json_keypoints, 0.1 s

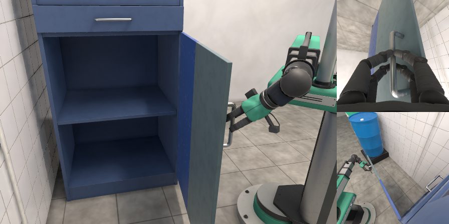R 181 553 783, 66 -21 -72, 30 95 1, 0, tips 19 -5 145, 18 9 146, -18 7 146, -18 -5 145. Camera -34 1326 1156, 47 -79 -40, -86 -51 1
{"arm": {"points": [101.5, 577.3, 869.7, 177.9, 543.1, 783.2, 184.0, 562.1, 783.3], "thumb": [18.9, -5.4, 144.6], "index": [18.4, 9.1, 145.7], "middle": [-18.4, 6.7, 145.6], "ring": [-18.4, -5.2, 145.3]}}

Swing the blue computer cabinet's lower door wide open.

{"arm": {"points": [73.9, 547.5, 869.6, 150.1, 512.4, 783.3, 156.3, 531.4, 783.3], "thumb": [18.9, -0.8, 142.1], "index": [18.4, -3.3, 140.2], "middle": [-18.4, -4.8, 140.1], "ring": [-18.4, 6.3, 139.8]}}
